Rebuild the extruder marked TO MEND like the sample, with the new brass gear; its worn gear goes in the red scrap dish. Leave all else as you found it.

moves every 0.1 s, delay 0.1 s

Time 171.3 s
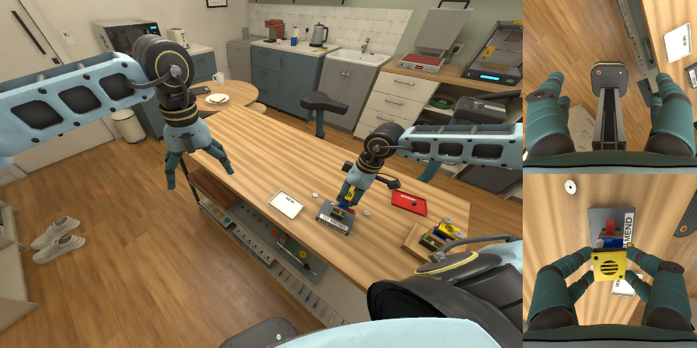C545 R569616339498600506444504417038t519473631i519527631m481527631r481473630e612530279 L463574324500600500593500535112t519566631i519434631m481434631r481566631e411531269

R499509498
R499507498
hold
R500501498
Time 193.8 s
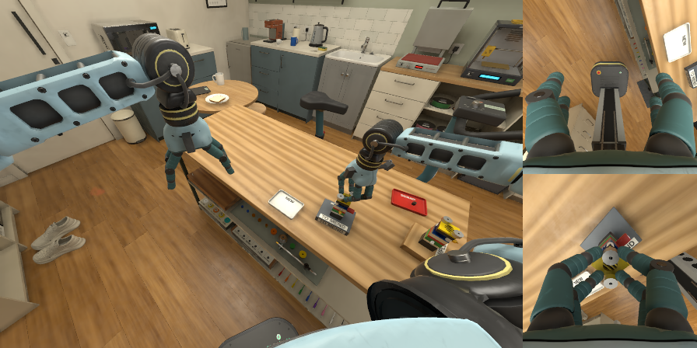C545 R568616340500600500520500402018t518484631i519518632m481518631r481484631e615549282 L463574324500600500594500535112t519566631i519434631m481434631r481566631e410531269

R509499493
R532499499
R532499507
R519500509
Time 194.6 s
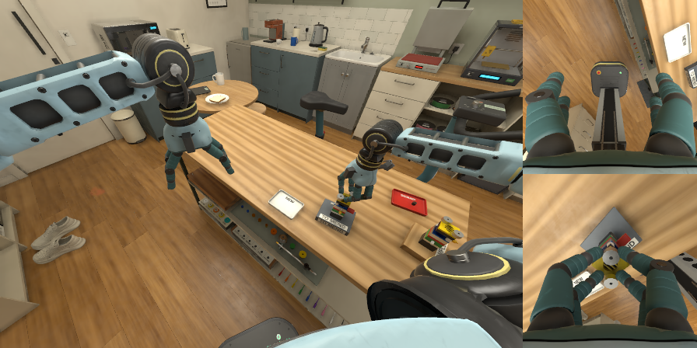C545 R568616340500600500520500402018t518484631i519518632m481518631r481484631e615548282 L463574324500600500594500535112t519566631i519434631m481434631r481566631e410531269

R509499492
R532499499
R532499507
R519500510
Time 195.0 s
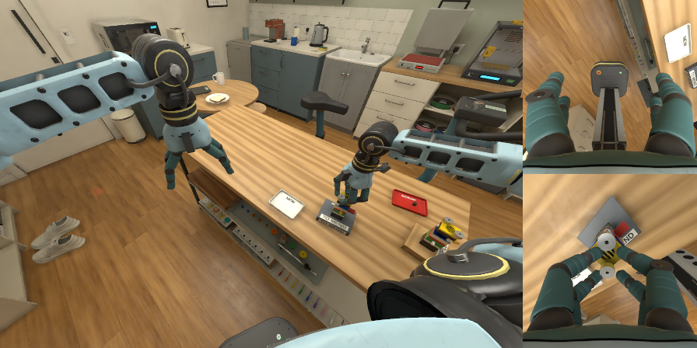C545 R571616338500600500520500402018t518481631i519516631m481516631r481480632e617543278 L464574324500600500593500536112t519566631i519434631m481434631r481566631e412530269

R491500505
R468499498
R467499490
R480499487
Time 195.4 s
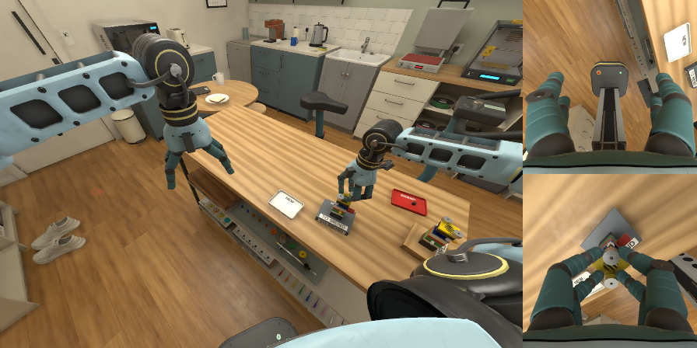C545 R568616340500600500520500402019t518484631i519519632m481518632r481484631e615548282 L463574324500600500594500535112t519566631i519434631m481434631r481566631e410531269

R509499492
R532499499
R532499507
R519499509
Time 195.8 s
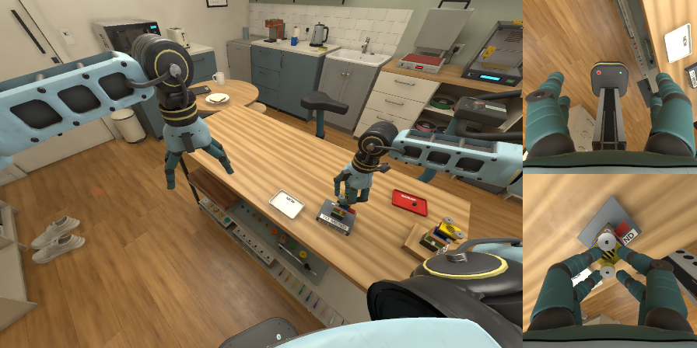C545 R571616338500600500520500402018t518482631i519516631m481516631r481480632e617543278 L464574324500600500593500536112t519566631i519434631m481434631r481566631e412530269

R491499504
R469499498
R467499491
R481499488
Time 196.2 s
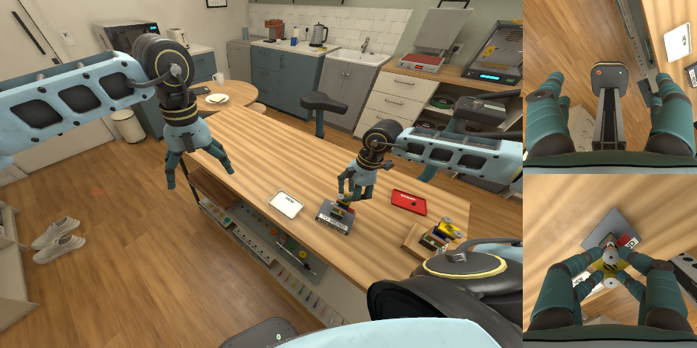C545 R568616340500600500520500402018t518484631i519518632m481518631r481484631e615548282 L463574324500600500594500535112t519566631i519434631m481434631r481566631e410531269

R509499492
R532499499
R532499506
R519500510
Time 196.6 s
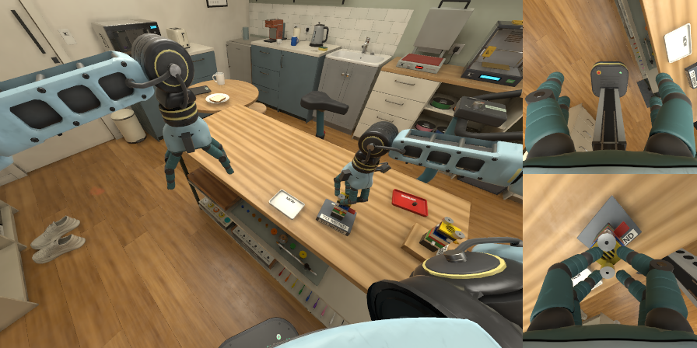C545 R571616338500600500520500402019t518481631i519516631m481516631r481480632e617542278 L464574324500600500593500536112t519566631i519434631m481434631r481566631e412530269

R491499505
R468499498
R467499490
R481499487
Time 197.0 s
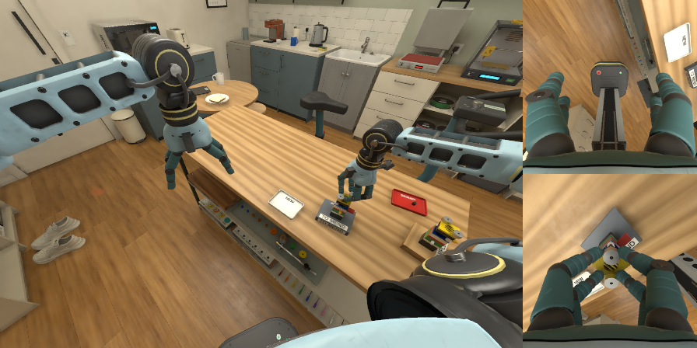C545 R568616340500600500520500402019t518484631i519519632m481518632r481484631e615548282 L463574324500600500594500535112t519566631i519434631m481434631r481566631e410531269

R509499492
R532499500
R532499507
R519499510
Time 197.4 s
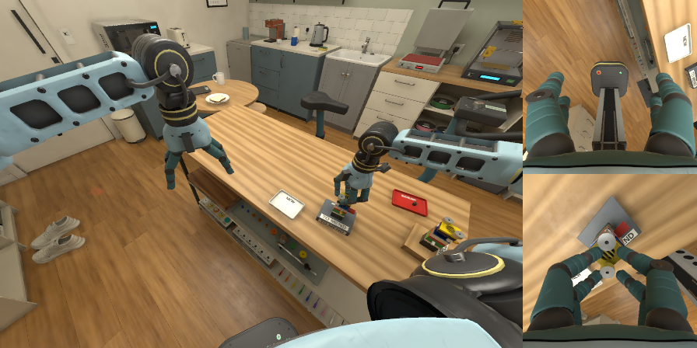C545 R571616339500600500520500402018t518482631i519516631m481516631r481480632e617542279 L464574324500600500593500536112t519566631i519434631m481434631r481566631e412530269

R491500504
R468499497
R467499490
R481499488
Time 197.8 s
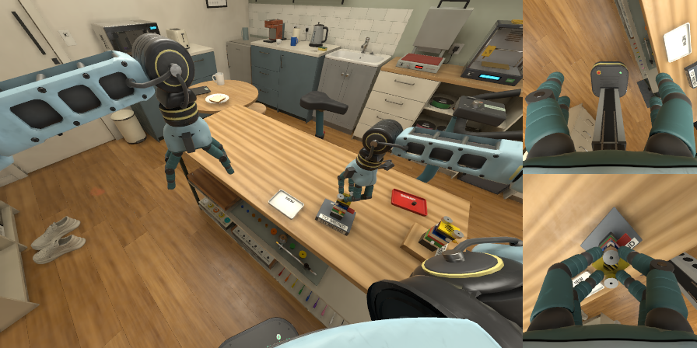C545 R568616340500600500520500402018t518484631i519518632m481518631r481484631e615548282 L463574324500600500594500535112t519566631i519434631m481434631r481566631e410531269

R509499493
R532499500e503478485
R532499506
R519499509
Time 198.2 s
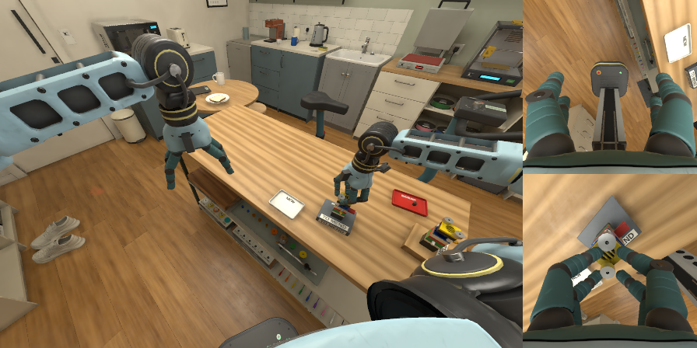C545 R571616339500600500520500402018t518482631i519516631m481516631r481480632e617543279 L464574324500600500593500536112t519566631i519434631m481434631r481566631e412530269

R491499504
R468499498
R467499491
R481499487
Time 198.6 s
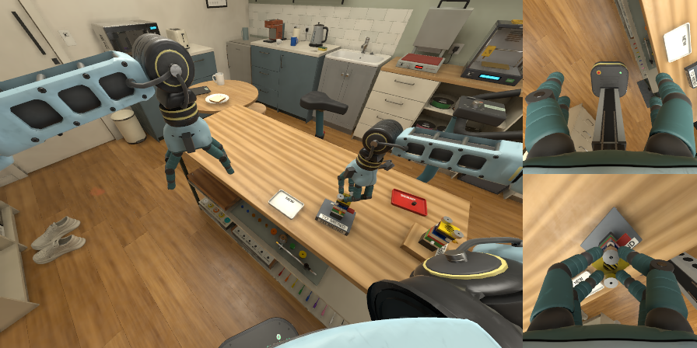C545 R568616340500600500520500402018t518484631i519519632m481518631r481484631e615548282 L463574324500600500594500535112t519566631i519434631m481434631r481566631e410531269

R509499492
R532499498
R533499502
R524499501
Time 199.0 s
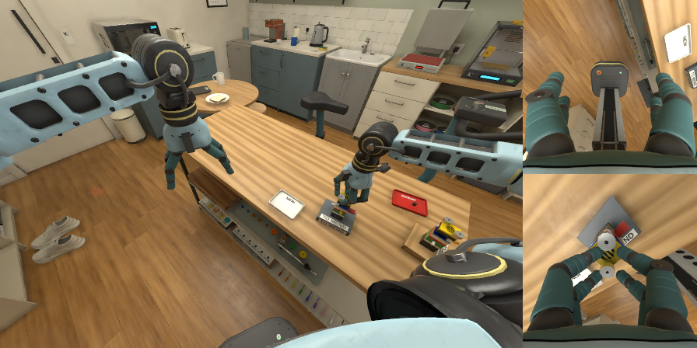C545 R571616338500600500520500402019t518481632i519516631m481516631r481480632e617542278 L464574324500600500593500536112t519566631i519434631m481434631r481566631e412530269

Rr500504499
Rt501504499
hold
R499499499t500501500
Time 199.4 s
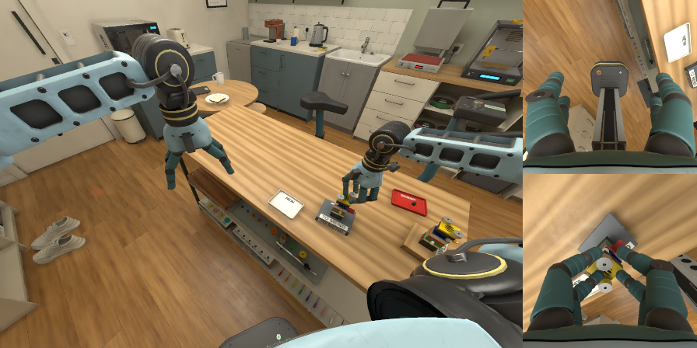C545 R574616339500600500520500402016t519484631i519516631m481516631r481484631e616541278 L463574324500600500594500535112t519566631i519434631m481434631r481566631e411531269

R499500500t500499500
R499500505
R495500508
R479500505500501500500
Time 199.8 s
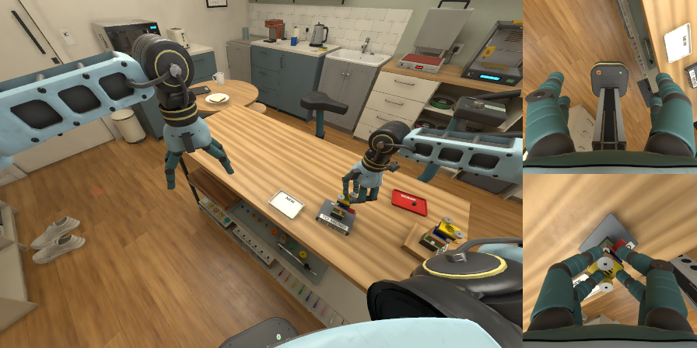C545 R574616340500600500520500402016t519484631i519516631m481516631r481484631e616542279 L463574324500600500593500536112t519566631i519434631m481434631r481566631e411531269

R464500498
R467499490
R481499487
R509499493m500496499
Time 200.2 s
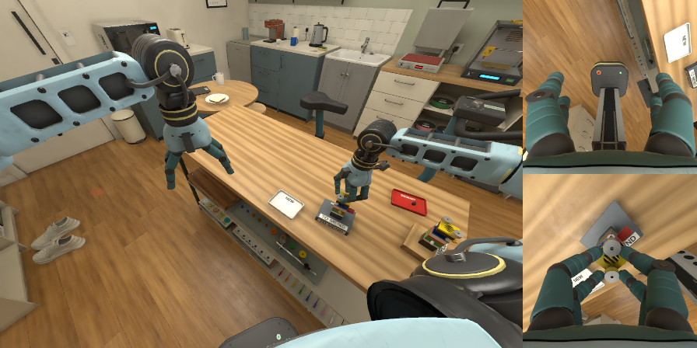C545 R566616339500600500519500402018t519484631i519517632m481518632r481484631e615549282 L463574324500600500593500535112t519566631i519434631m481434631r481566631e411531269

R531499499
R532499506500500500500m500499500
R519499509t500501500
R491500505t500502500i500498499m500499500r500503499
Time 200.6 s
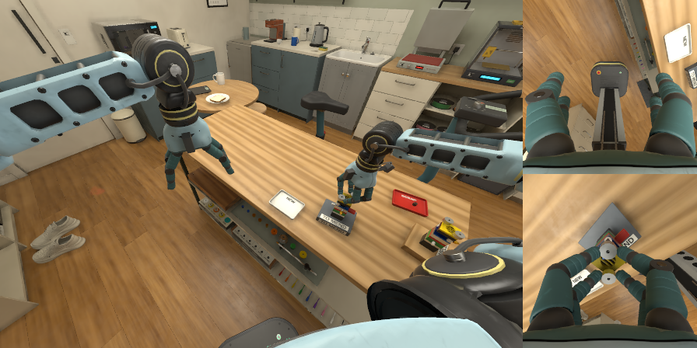C545 R573616340500600500519500402018t519482631i519516631m481516631r481483631e616543279 L464574324500600500593500536112t519566631i519434631m481434631r481566631e412530269

R468499498t500501500i500500499m500501500r500501500
R467499491m500501500
R480499487i500497499
R509499493m500497499
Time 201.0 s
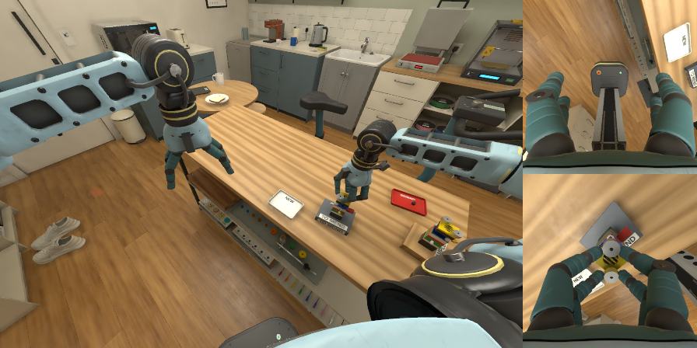C545 R565616339500600500519500402018t519484631i519517631m481518632r481484631e615549283 L463574324500600500593500535112t519566631i519434631m481434631r481566631e410531269

R532499499i500499500
R532499507m500499500
R519499509
R491499505t500503499
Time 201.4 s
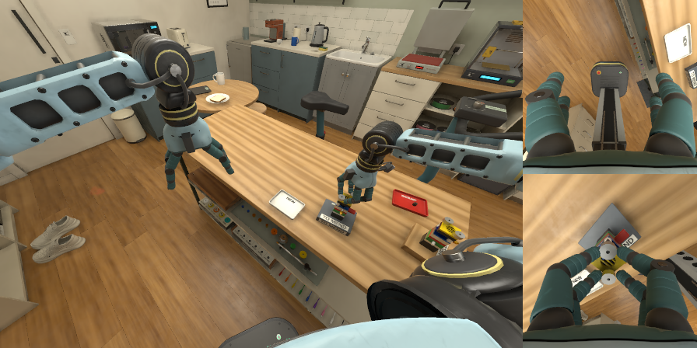C545 R573616340500600500519500402018t519482631i519516631m481516631r481483632e616542279 L464574324500600500593500536112t519566631i519434631m481434631r481566631e412530269

R468499498
R467499491
R480499488
R509499493
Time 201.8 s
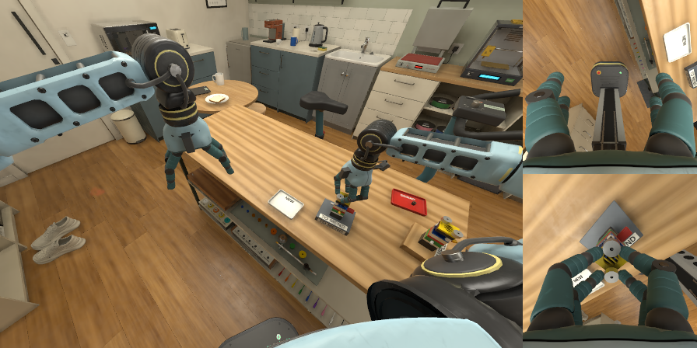C545 R566616339500600500519500402017t519484631i519518631m481518632r481484631e615548283 L463574324500600500593500535112t519566631i519434631m481434631r481566631e411531269

R531499499i500499500
R532499506
R519499509
R491499504
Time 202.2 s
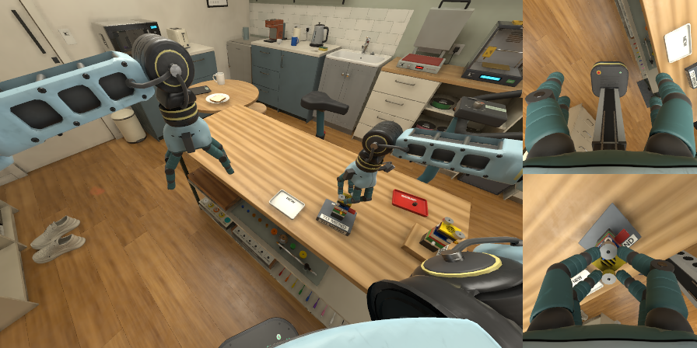C545 R573616340500600500519500402018t518482631i519516631m481517631r481483632e616542279 L464574324500600500593500536112t519566631i519434631m481434631r481566631e412530269

R468499498t500501500
R467499491
R480499488
R509499493m500497499
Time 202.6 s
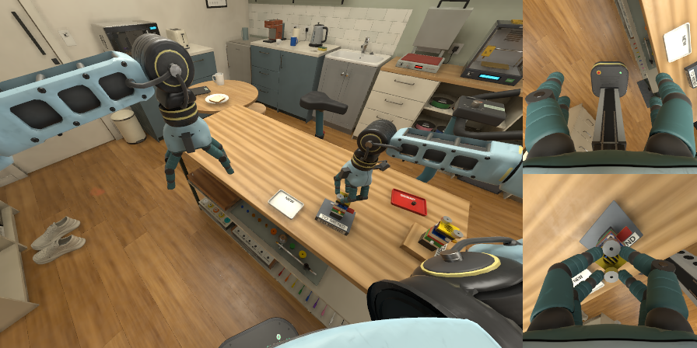C545 R565616339500600500519500402017t518484631i519517631m481518632r481484631e615548283 L463574324500600500593500535112t519566631i519434631m481434631r481566631e411531269

R532499499
R532499506
R519499509
R491499505
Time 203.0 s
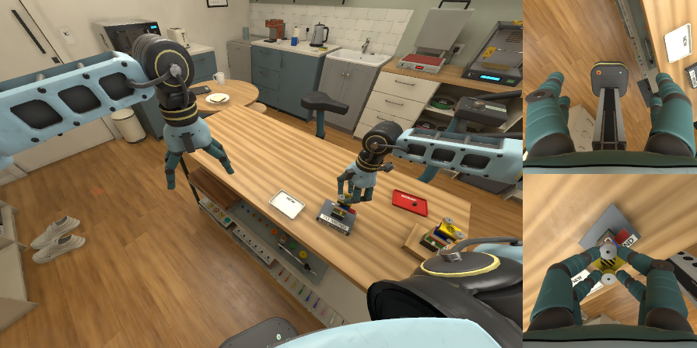C545 R573616340500600500519500402018t518482631i519516631m481516631r481483632e616542279 L464574324500600500593500536112t519566631i519434631m481434631r481566631e412530269

R468499498
R467499491
R480499488
R509499493
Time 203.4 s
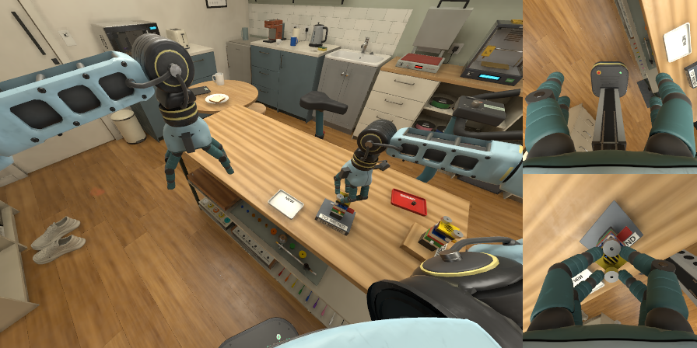C545 R565616339500600500519500402017t518484631i519518631m481518631r481484631e615548283 L463574324500600500593500535112t519566631i519434631m481434631r481566631e411531269

R532499499
R532499506
R519499509
R490499504
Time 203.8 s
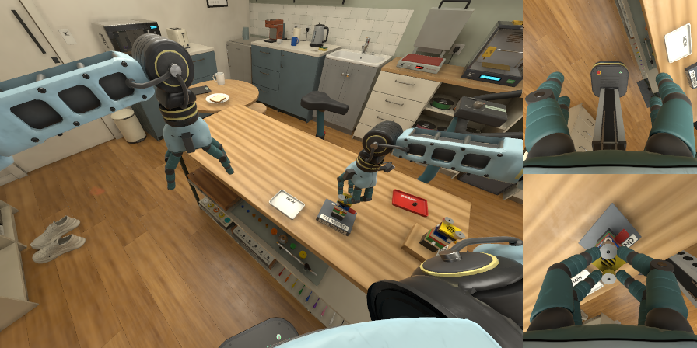C545 R573616340500600500519500402018t518482631i519516631m481516631r481483632e616541279 L464574324500600500593500536112t519566631i519434631m481434631r481566631e412530269

R468499498
R467499491
R481499488
R509499493
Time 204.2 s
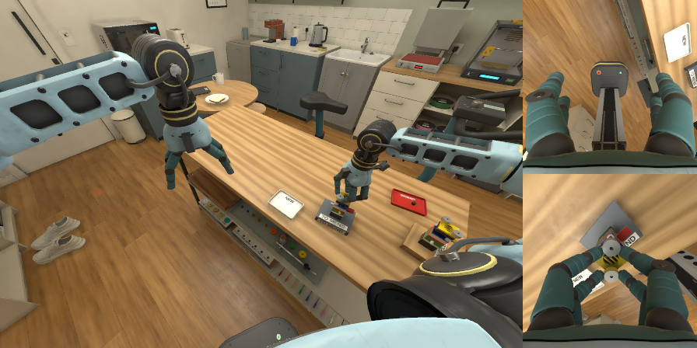C545 R565616339500600500519500402017t518484631i519517631m481518631r481484631e615548283 L463574324500600500593500535112t519566631i519434631m481434631r481566631e411531269

R532499499
R532499506
R519499509
R491499505
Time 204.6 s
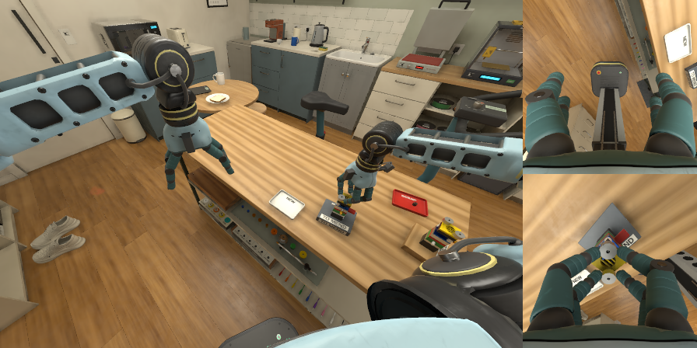C545 R573616340500600500519500402018t518482631i519516631m481516631r481483632e616541279 L464574324500600500593500536112t519566631i519434631m481434631r481566631e412530269

R468499498
R467499491
R480499488
R509499492
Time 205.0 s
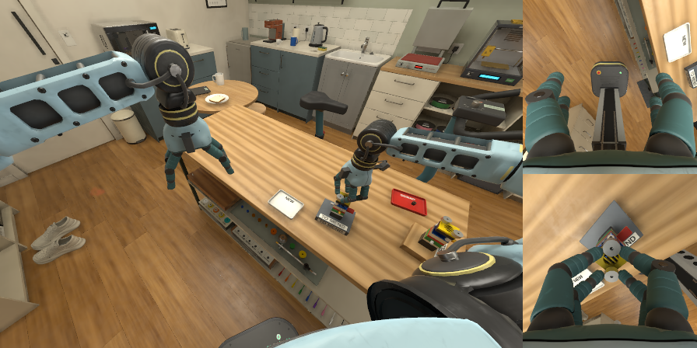C545 R566616339500600500519500402017t518484631i519517631m481518631r481484631e615547283 L463574324500600500593500535112t519566631i519434631m481434631r481566631e411531269

R532499499
R532499506
R519499510
R491499505
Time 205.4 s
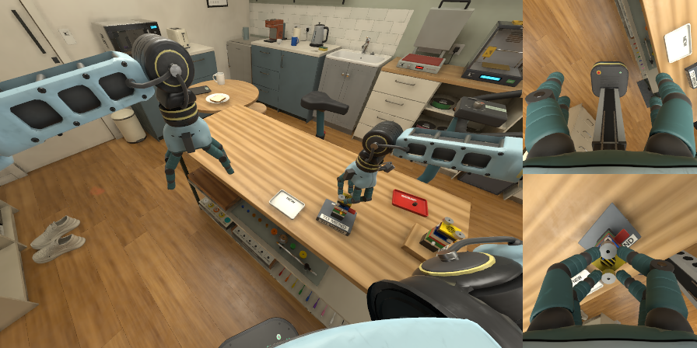C545 R573616340500600500519500402018t518482631i519516631m481516631r481483632e616540279 L464574324500600500593500536112t519566631i519434631m481434631r481566631e412530269

R468499498
R467499490
R480499487
R509499492e502484490
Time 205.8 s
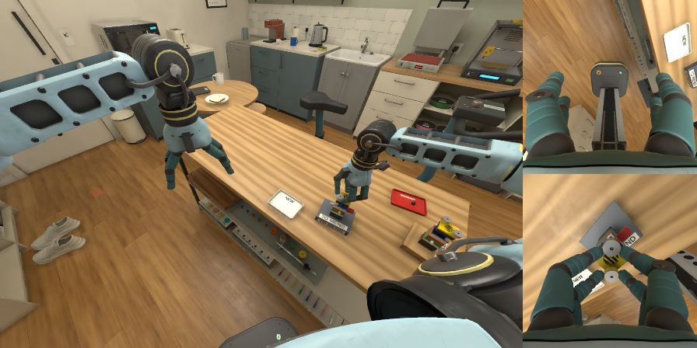C545 R566616339500600500519500402017t518484631i519518631m481518631r481484631e614547283 L463574324500600500593500535112t519566631i519434631m481434631r481566631e411531269

R532499499e502474485
R532499507e501484491
R519499510r500503499
R491500505
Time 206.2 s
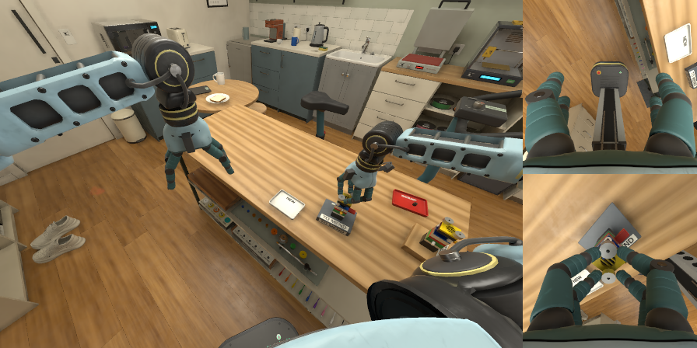C545 R573616340500600500519500402018t518482631i519516631m481516631r481483632e616541279 L464574324500600500593500536112t519566631i519434631m481434631r481566631e412531269

R468499498
R467499490
R480499487
R509499492m500496499
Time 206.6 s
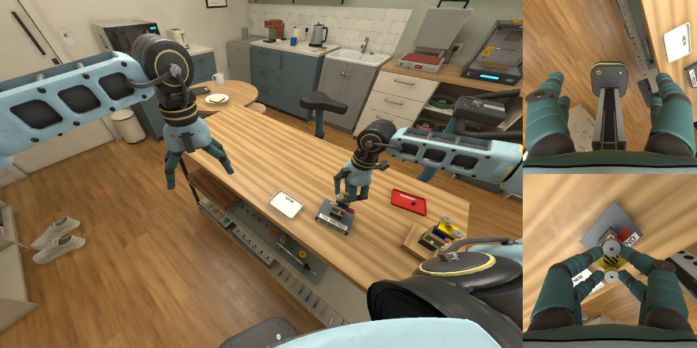C545 R565616339500600500519500402017t518484631i519518631m481518631r481484631e614547283 L463574324500600500593500535112t519566631i519434631m481434631r481566631e410531269

R532499499m500498500
R534499501
R524499501
hold
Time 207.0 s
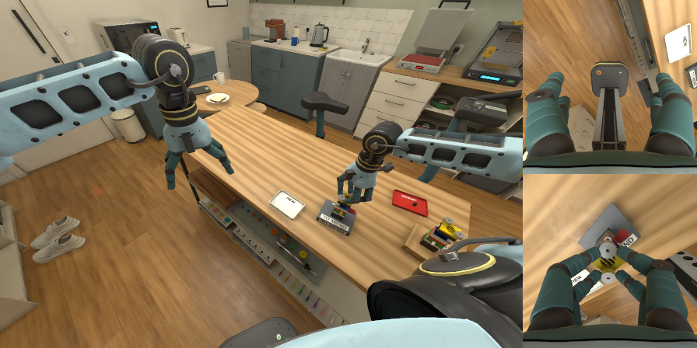C545 R573616339500600500519500402019t518481632i519516631m481516631r481482631e616539278 L464574324500600500593500536112t519566631i519434631m481434631r481566631e412530269

hold
hold
R499499499
R499499500
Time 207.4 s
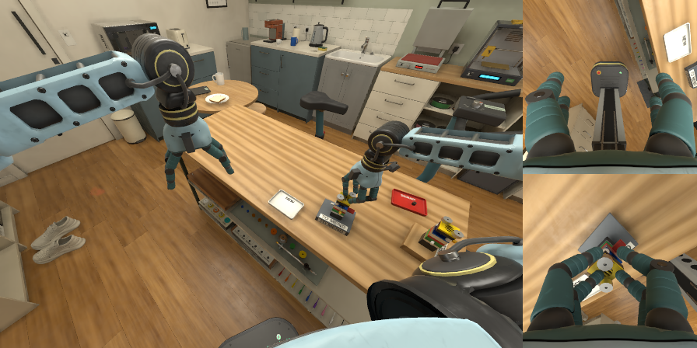C545 R574616339500600500519500402016t518484631i519516631m481516631r481484631e615539278 L463574324500600500593500535112t519566631i519434631m481434631r481566631e411531269

R499500504
R495500508
R479500504
R464500497
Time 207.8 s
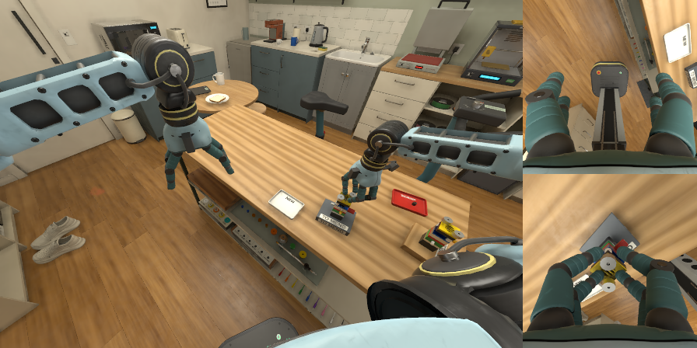C545 R573616341500600500519500402016t518484631i519516631m481516631r481484631e615542280 L463574324500600500593500535112t519566631i519434631m481434631r481566631e411531269

R467499490
R480499487i500496499m500499499
R508499493
R531499500
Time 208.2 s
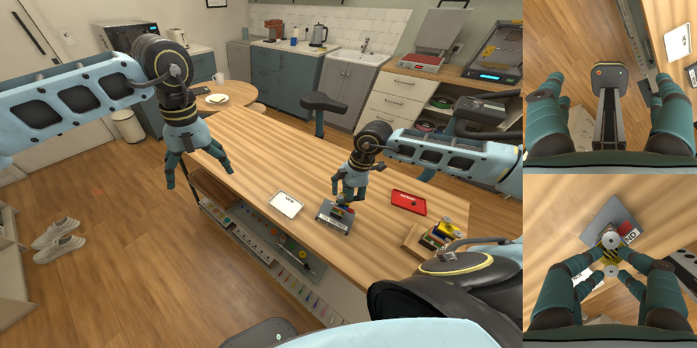C545 R565616338500600500519500402016t518484631i519517631m481517631r481484631e615545282 L463574324500600500593500535112t519566631i519434631m481434631r481566631e411531269

R532499507
R519499509
R491499504
R468499497
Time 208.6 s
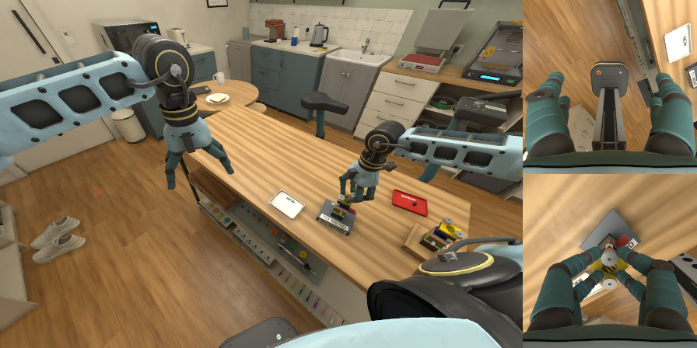C545 R573616341500600500519500402016t518484631i519516631m481516631r481483631e615542280 L464574324500600500593500535112t519566631i519434631m481434631r481566631e411531269

R467499491
R480498488
R509499493m500496500
R532499499m500498500
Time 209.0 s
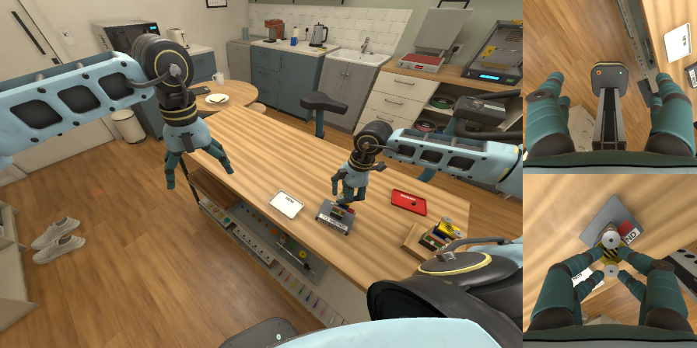C545 R565616338500600500519500402016t518484631i519516631m481517631r481484631e615545282 L463574324500600500593500536112t519566631i519434631m481434631r481566631e411531269

R532499507
R519499509
R491499504
R468499498
